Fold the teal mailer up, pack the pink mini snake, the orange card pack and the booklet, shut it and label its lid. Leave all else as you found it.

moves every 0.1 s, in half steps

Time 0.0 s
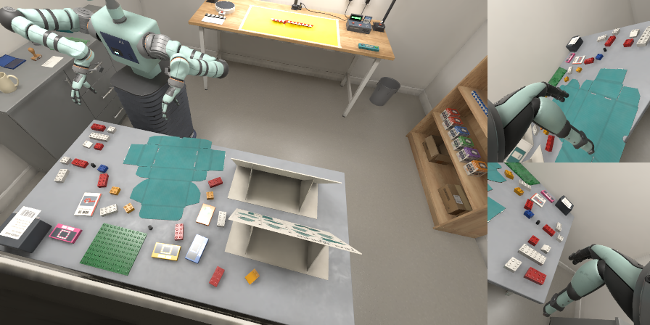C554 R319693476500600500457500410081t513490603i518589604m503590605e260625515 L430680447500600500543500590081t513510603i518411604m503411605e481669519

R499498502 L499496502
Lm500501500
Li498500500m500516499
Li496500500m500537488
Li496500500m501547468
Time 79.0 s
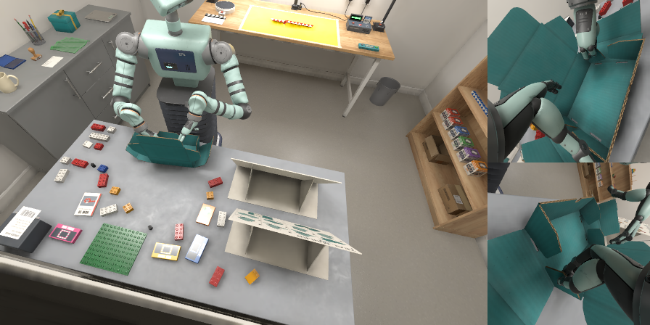C554 R402723422480590461598520497000t514531604i518541604m504541604e349710488 L448713432504600501547497588081t513531589i518390589m503389591e514705481

L526506512503444503500e497512511
L524508512503444503500e493514512
L520514511502452501500
L515518509500464500500
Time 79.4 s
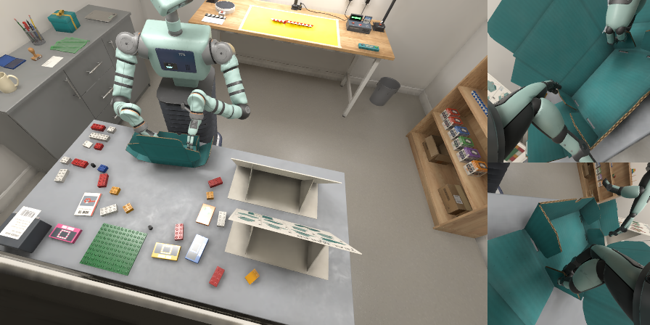C554 R402723422480590461598520497000t514531604i518541605m504541604e349710488 L453715434501600503510497599081t513531589i518390589m503389591e513708484

L508514506500480500500
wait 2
L498498501500500500500
hold
R499508502
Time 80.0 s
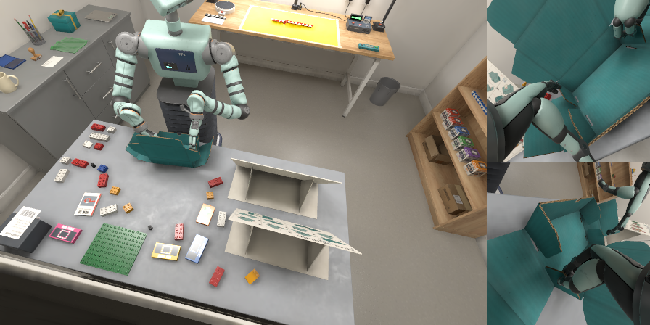C554 R402723422480590461598520497000t514531604i518541605m504541604e349710488 L454717435500600503504497600081t513531589i518390589m503389591e512710486

R500512506
R500514506
R499514504
hold
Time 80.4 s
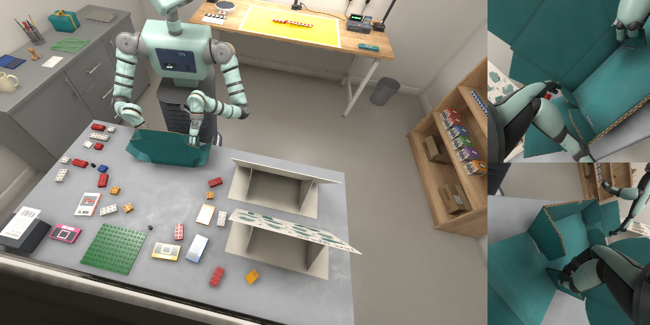C554 R403725423480590461598521497000t514531604i518541604m504540603e348711489 L454717435500600503504497600081t513531589i518390589m503389591e512710486

hold
R499506498
hold
hold
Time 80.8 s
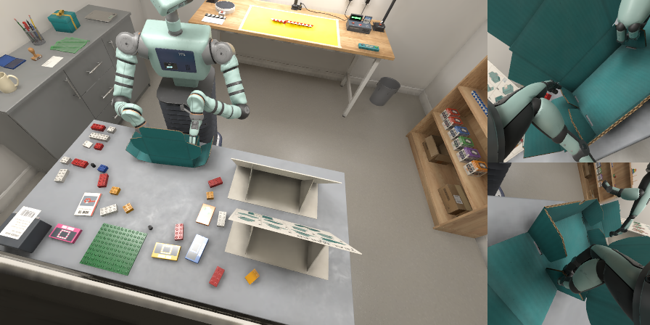C554 R403725423480590461598521497000t514531604i518541604m504540603e349711489 L454717435500600503504497600081t513531589i518390589m503389591e512710486

L497506497498498501500
L495516495
L493518496498498499500
L495514497496498499500
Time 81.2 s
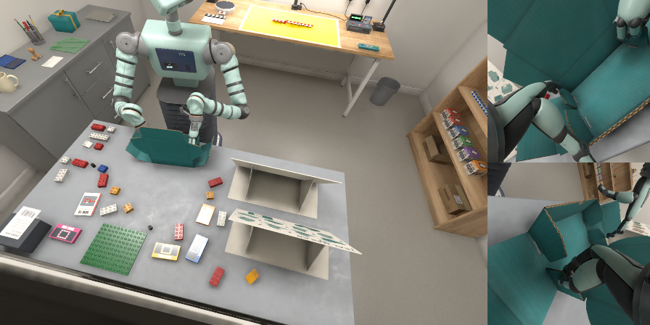C554 R403725423480590461598521497000t514531604i517541604m504540603e349711489 L453720434501600502503498600081t513531589i518390589m503389591e512710487

L498510501
L499510502498498501500
L496508499498494501500
L491506498498488501500
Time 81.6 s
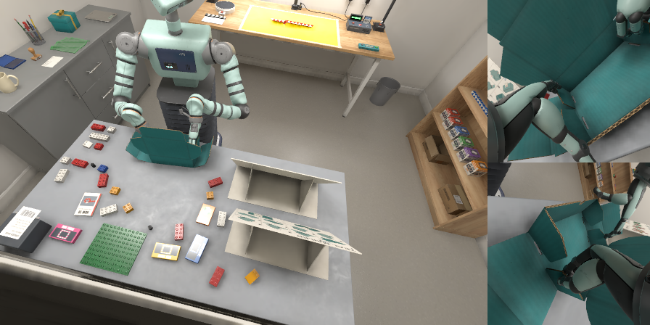C554 R403725423480590461598521497000t514531604i518541605m504540603e349711489 L452722433500600499500501600081t513531589i518390589m503389590e512711488

L487506497498480501500
L482506496498474501500
L480506495500472500500m500501502
L482504494502470499500
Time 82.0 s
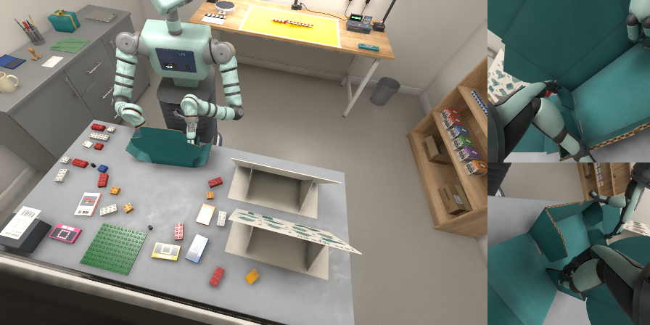C554 R403725423480590461598521497000t514531604i518541605m504540603e349711489 L450723433500600496485504599081t513531589i518390589m503388589e502715489

L482502494504470499500
L481502492504472499500m500503502
L483504490502470501500
L485504489502472501500
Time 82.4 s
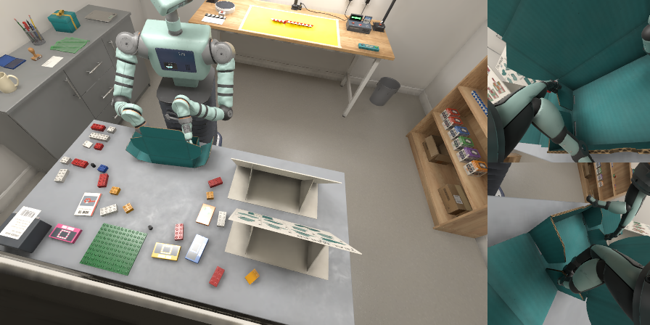C554 R403725423480590461598520497000t514531604i518541605m504540603e349711489 L445722431501600497461503592081t511531589i518390589m504388590e487719491

L490504494502482501500t502500500m499503503
Lm499503503
Lt503500500m499504503
hold
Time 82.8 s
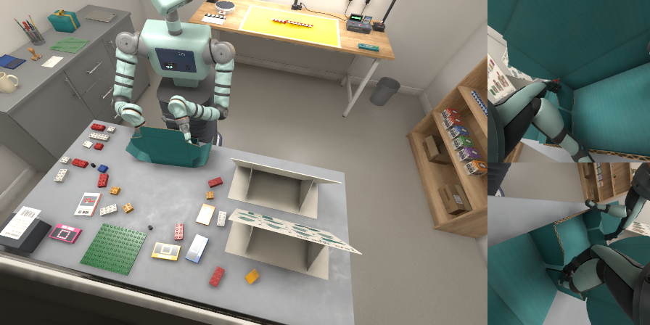C554 R403725423480590461598520497000t514531604i518541605m504540603e349711489 L444722430501600497454503589081t512531589i518390589m504388590e482719492

R497496497504502499500t502519492i499489495m500496498 Lm499505503
R493458498514506484500t501507498i500496498m500499499
R488418501525510469500t500499500i501500500m500500499e484468469
R470406506525508462500t500498500i501501500m500500499e469468477 L499506502m499508505
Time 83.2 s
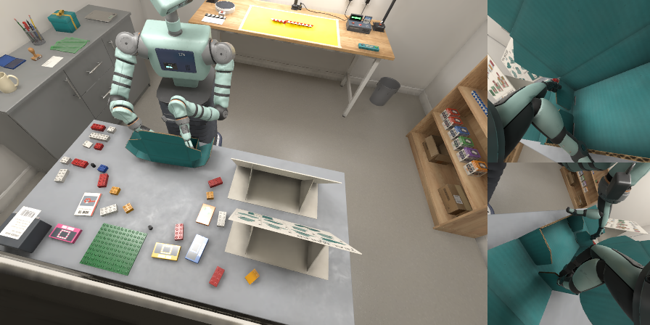C554 R401715424493596473600505494000t514531604i518541605m504542604e347708486 L444722430501600497454503589081t513531589i518390589m503386589e482719491

R449418509521508461500t500498500i500502500m500500499e453474494
R422460510514504467500t499493500i500511500m500510501e448496524 Lt502500500m499509506
R402498511506500474500t499488500i500516500m500513501e451514548
R395514511500500475500t499484500i500519500m500516501e455520555 Lm500510506
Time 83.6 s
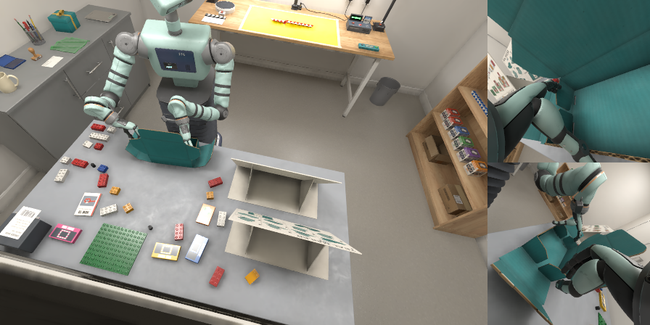C554 R383708426516597481598482491018t513522604i518553605m504551604e336707490 L444722430501600496454504589081t513531589i518390589m503387590e482719491

R397516510498500478500t499482500i500520500m500517501e460516552
R402522511497500480500t500488500i500514501m500517501e467512548 L501506502504500501500e505498495
R414532510498500484500t500494500e477510539 Lt501500500m500510505e505496495
R453554504501500498500e501516527
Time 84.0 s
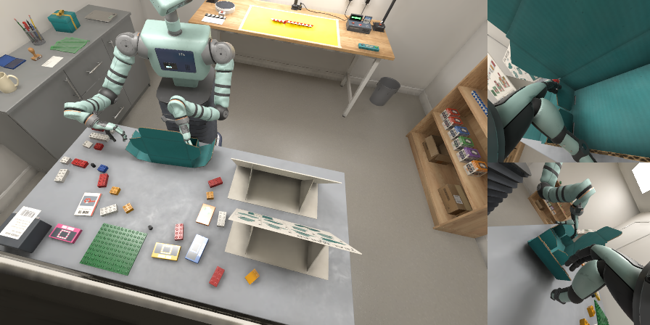C554 R363715428530593479594468491049t513508604i518570606m504569605e328710501 L444722430502600497454504589081t514531589i518390589m503389591e483719491

R498572501502500508500i500501500 Lm500510505
R526566497
R541546498499500498500 Lm501508505
R547522498497500482500 Lt501500500
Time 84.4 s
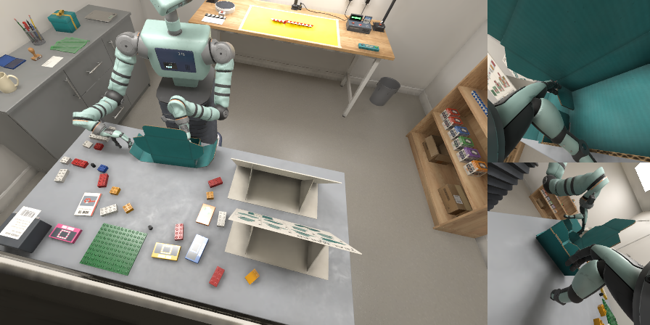C554 R368726428531593479594466491049t513508604i518571606m503569604e334715504 L444722430502600497454504589081t514531589i518390589m503391592e483719491

R550510495497500466500m500502501 Lt500499500
R546490494497500457500m500503501e546520502 Lt499500500m501506503
R547478496498500459500m500502501
R550468495498500476500
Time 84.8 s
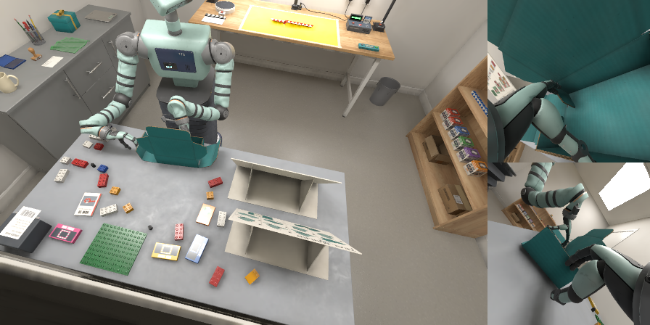C554 R379723427557578477579440492050t513508604i518571606m503571605e343719505 L444722430502600496454504589081t512531589i518390589m503391591e483719491

R553464497500500492500 Lt501500500m502505503
R559468495
R563476496 Lm501506504
R565486495m500499500
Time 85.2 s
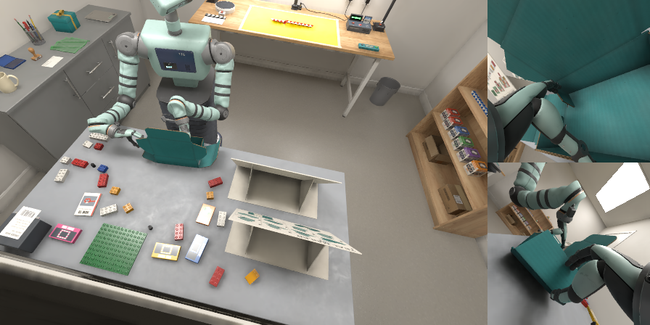C554 R392717426559578477578438492050t513508604i518570605m503571606e349720503 L444722430502600496454504589081t512531589i518390589m504390591e483719491

R565494495499500502500e522500490 Lt502500500
R561500494500500515500e511496487 Lm501505504
R555504496503500526500i500502500e511492479 Lt502500501
R543508497504500538500e503486470
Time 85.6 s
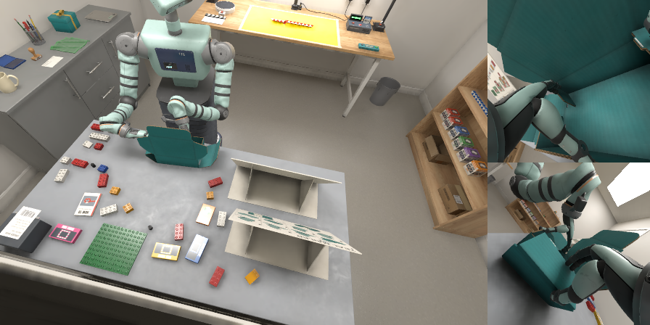C554 R404718424547586478586450492051t512507604i518571605m503571606e352719500 L444722430502600497454504589081t512531589i518390589m504390591e483719491

R531506498504500547500e495478464
R514504498502500532500 Lm500504503
Ri500499500
Lm500503503
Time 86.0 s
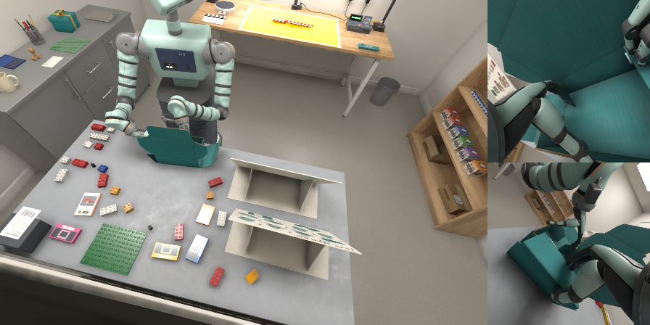C554 R406719424530593479594468491051t513508604i518573605m503571606e352716495 L444722430502600496454504589081t513531589i518390589m504390592e483719491

Lt501501499
Ri500497500 Lm500503502
Rt500501500i500499500m500499500
R515508500496502507500t500505500i500495500m500495500 Lt501500500
R538518502489504520500 Lt500500499m501502502
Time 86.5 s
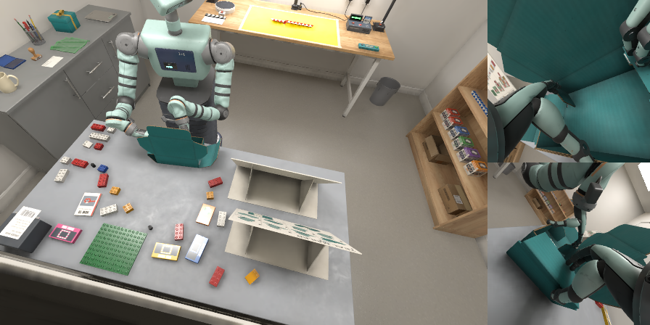C554 R407719424529593478595469491050t513509604i518572605m503570605e352716495 L444722430502600497454504589081t513532589i518390589m503390591e483719491

R538526502482506527500t500501500i500495500m500495500e510506506
R521528503477506525500t500499500i501495500m501495500e498508515 Lt501500500
R507534504477504523500i501495500m501495500e503516526 Lt500500501m501503502
R502540501477504523500t501501500i502494501
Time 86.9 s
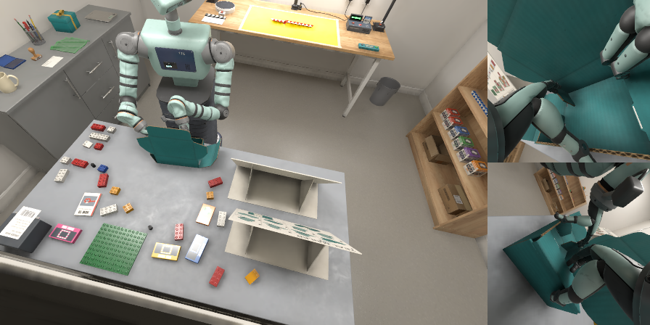C554 R412721425513591460598482491050t512506604i516572605m502566603e354718498 L444722431502600497454504589081t513531589i518390589m504388591e483718491

R498544501479504524500t501501500i501499501 Lt499500500
R494548502482502525500m502497502
R500502494502500499500i503499501 L501502496500500500500
R502500491511500495500 Lm500505502
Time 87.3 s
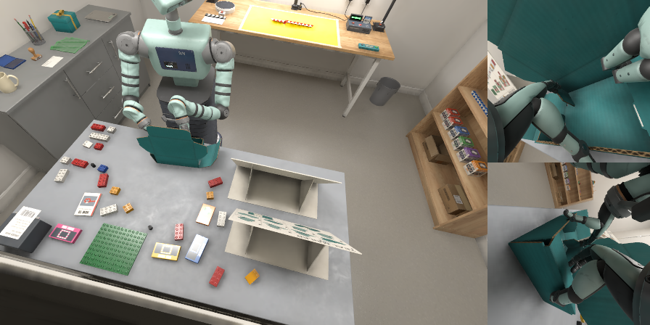C554 R412721425509586449598485490051t513505604i514573605m502566605e354720502 L444723431502600496454505589081t513531589i518390589m504389591e483719491

Ri503500500m502495500
Rm501496500
Ri501500500
hold
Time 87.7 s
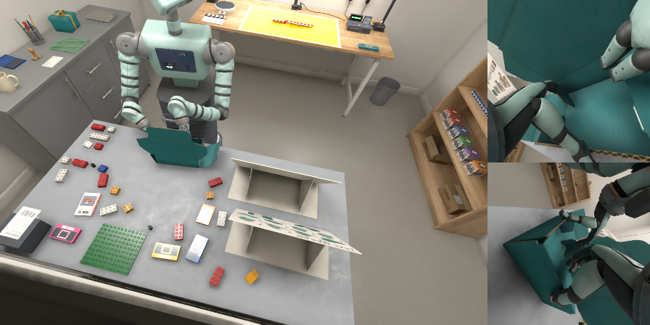C554 R412720424508586450598485490051t513504604i517572605m503564605e354720501 L444723430503600496454505589081t512531589i518390589m503390591e483719491

L500500500
R500498500500500500500
Rm501498500
Rt499506500i501496500m501500500
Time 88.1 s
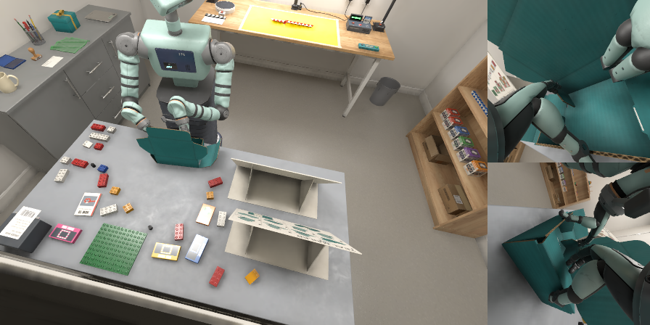C554 R412720424509586450598485490050t514505604i518571605m504563605e354720501 L444722430503600496454505589081t512531589i518390589m503390591e483719491

hold
R501498502500500500500t499507500
Lm500503503
hold
hold
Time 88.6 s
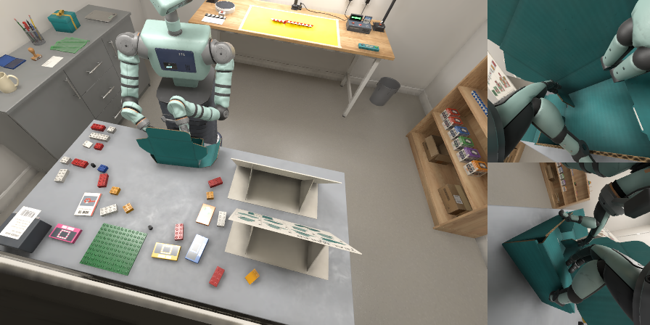C554 R412720424509586450598484490049t513505604i518571605m504564605e354720501 L444722430503600496454505589081t512531589i518390589m503389591e483719491

R502498501m499499500 L503502505505500503500
Rt499505500i500497500m499501500 L508504506507500504500
Rt499504500i500499500m500505500 L512504505m501504502
Rt499503500m500507500 L513506503505500503500
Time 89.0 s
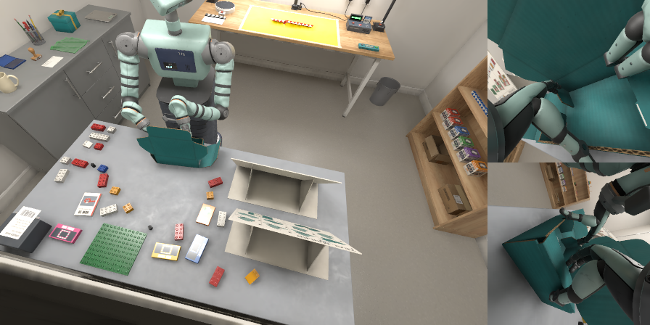C554 R412720424509586450598484490051t513505604i518572605m503566605e354720501 L445722431502600497454503589081t512531589i518390589m503389591e483719492

L515506500
L514506498
Rt499504500i500498501 L514506498
L516506498
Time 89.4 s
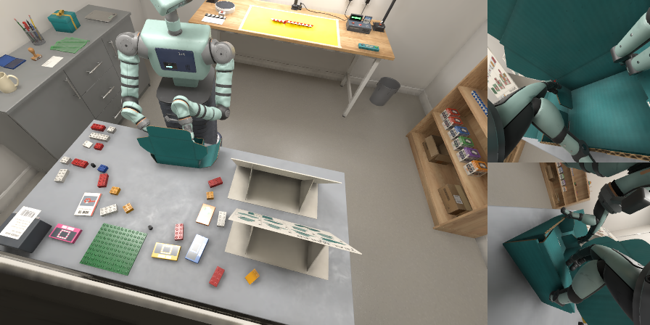C554 R412720424509586450598484490052t513506604i518572605m503570605e354720501 L448722431502600498453503588081t513532589i518390589m503390591e485719492

R499500498508496500500t499505500 L515506496
R497504497515494496500 L514506496
R497502497517496494500t500505500m500499500 Lm502502503
R498498499516496492500t500509500i500495500m500497500 Lt500499500
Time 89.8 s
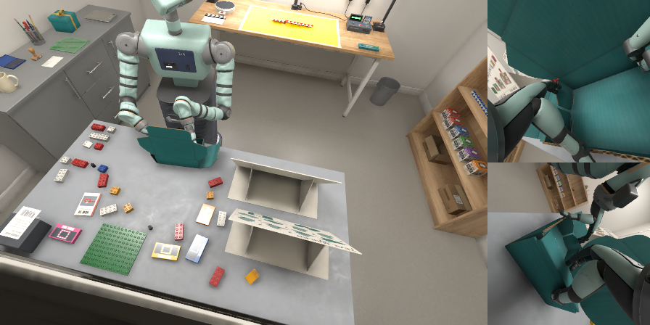C554 R412721424514591460598482491050t513508604i517572606m503570605e353718498 L450722430502600498453503588081t513532589i518390589m503390590e487719492

R499496498516496492500t501512499i500492499m500496499
R499494498516496492500t501510500i500493500m500497500
R499494498516496492500i500495499m500497500
R501496498516496490500t500504500i500497500m500497501 Lt501500501
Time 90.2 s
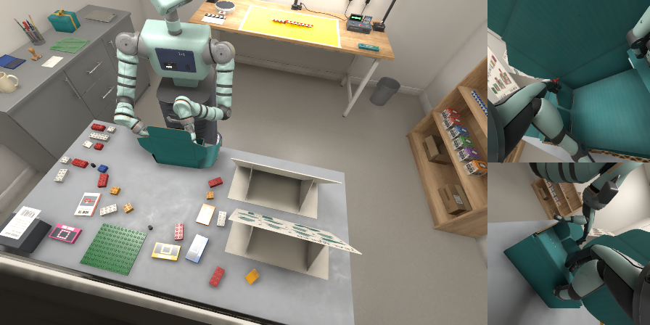C554 R411720424521594472597476492039t513514605i517566605m504566605e351715494 L450722430502600497453503588081t512531588i518390589m503388590e487719492

R501496498516496490500m500497500
R503496497512496491500t499502499i500499500 Lm502504503
R508498498506498492500t500501500 Lm502505503
R508498500502498493500i500501500m500501500
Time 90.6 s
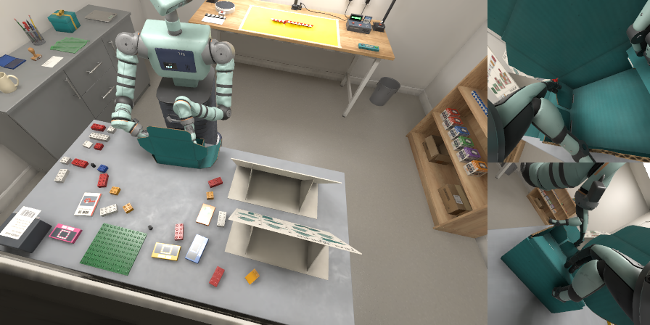C554 R412720424528594480595470492040t512512605i517565605m504563605e351714492 L450722430502600498453503588081t513531589i518390589m504388590e487719492

R507498502t500496500i501505500m500507500
Rt500496500i501505500 Lm501506504
Rt501496499i500504500
Rt501498500i500502500
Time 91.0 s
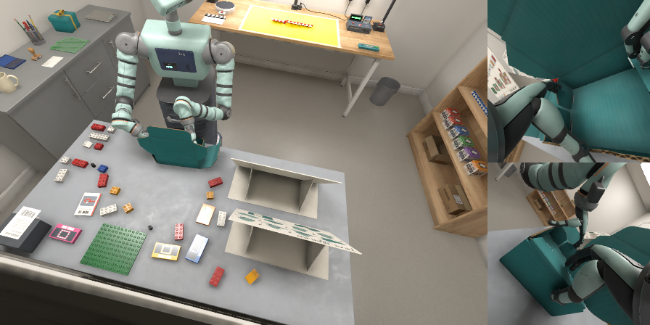C554 R413720424529594480595469493050t513507604i518570605m503570605e351714492 L450722430502600498453503588081t513531589i518390589m504388590e487719492

hold
Rt500501500 Lm500507504
R502498499501502502500t500506500i500495500m500495500 L502504499
R501498498497508505500t500501500 L501504498
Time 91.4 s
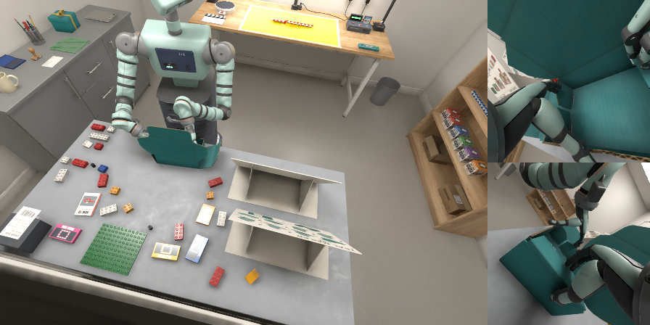C554 R413720424528594480595470491049t513507604i518568605m504568605e351714492 L450722430502600498453503588081t513531589i518390589m504389590e487719492

R504502499494508508500i500495500
R505508503489506513500i500501500m500496500e511510510 L502506499m501507504
R503514503482506519500i500501500m500496500e512512515 L504506499t501500499
R503518503479506522500m500496500e511514520
